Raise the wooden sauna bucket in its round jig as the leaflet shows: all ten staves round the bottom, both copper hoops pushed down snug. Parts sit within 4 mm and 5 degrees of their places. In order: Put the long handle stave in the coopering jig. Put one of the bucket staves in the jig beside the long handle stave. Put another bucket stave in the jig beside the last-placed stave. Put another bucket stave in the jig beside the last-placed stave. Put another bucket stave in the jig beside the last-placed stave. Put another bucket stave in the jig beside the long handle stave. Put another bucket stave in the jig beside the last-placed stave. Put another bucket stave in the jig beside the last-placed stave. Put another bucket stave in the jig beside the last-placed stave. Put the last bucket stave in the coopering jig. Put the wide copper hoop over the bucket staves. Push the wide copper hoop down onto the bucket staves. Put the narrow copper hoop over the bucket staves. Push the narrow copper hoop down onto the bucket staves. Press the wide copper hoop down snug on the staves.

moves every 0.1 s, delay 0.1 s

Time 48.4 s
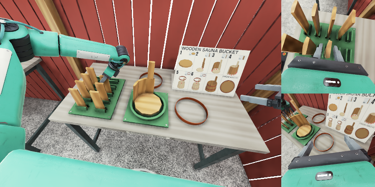C548 R613582332456553572585500552110e661568203 L444613384437578504514507599036e404535338

hold
hold
L500494499
L500483499
L500474499501502500500
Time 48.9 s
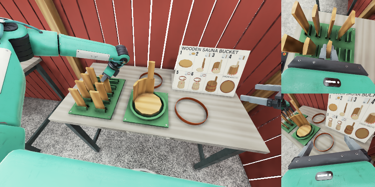C548 R613582332456553572585500552110e661568203 L444612384437578503514507599013e404535338

L502471498501505500500
L507473495500509500500
L514476492500514500500e501482494
L520479489500519501500
L524482486500520500500
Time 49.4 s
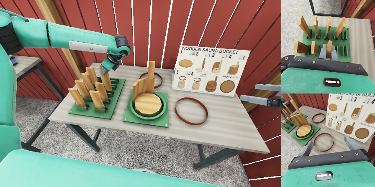C548 R613582332456553572585500552110e661568203 L449598382439578514530506595013e403527335

L525485486500520500500
L525487486500520500500
L526488485500519500500
L527489484500519500500
L527491483500520500500
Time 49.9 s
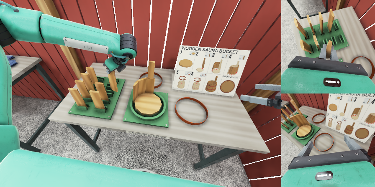C548 R613582332456553572585500552110e661568203 L462590375448577535562506578013e404520333

L527493482499520500500e506490498
L527496482499519500500e508491499
L528499482500519500500e508494501
L528504482500520499500e508498502
L527508482500520499500
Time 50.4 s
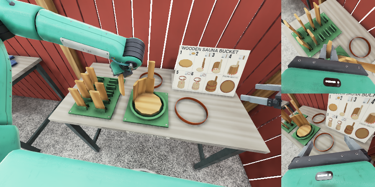C548 R613582332456553572585500552110e661568203 L477588366463577551585507552013e408516333

L526513483500520500500
L525517484500520500500
L520521488500517500500
L511524492499512499500
L504521496499507499500e501508504
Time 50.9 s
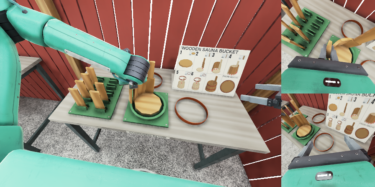C548 R613582332456553572585500552110e661568203 L490596359482578561598507521013e413519336

L500513498e501504502
L500505499501501500500
hold
hold
L499500499
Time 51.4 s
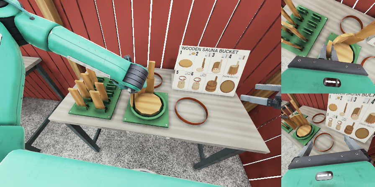C548 R613582332456553572585500552110e661568203 L490601358485578561599506516013e414521337

hold
L501503500
L505507500
L507511500
L506512499
L502512499
L500511499
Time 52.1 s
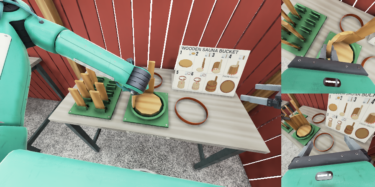C548 R613582332456553572585500552110e661568203 L493606358485578561598506516013e418525339

L499511499
L499511499
L499511499
L500510499
L500507500
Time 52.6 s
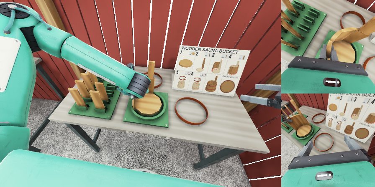C548 R613582332456553572585500552110e661568203 L493611358486578561599505516013e418528341

L500504500
L499501499
hold
hold
L499501499499500500525
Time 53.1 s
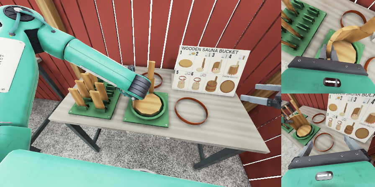C548 R613582332456553572585500552110e661568203 L493613358485578561598506516013e419529341

hold
hold
hold
L500493495e502493498
L502482488e502486496
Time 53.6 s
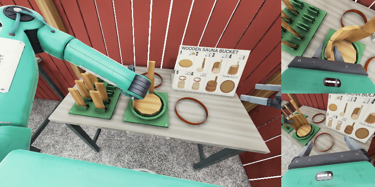C548 R613582332456553572585500552110e661568203 L493613358485578561598506516038e419529341

L503473484e503482494
L503472483501498500500e503482495
L500473491501493500500e505484495
L496476503500486500500e504487496
L493479514500482500500
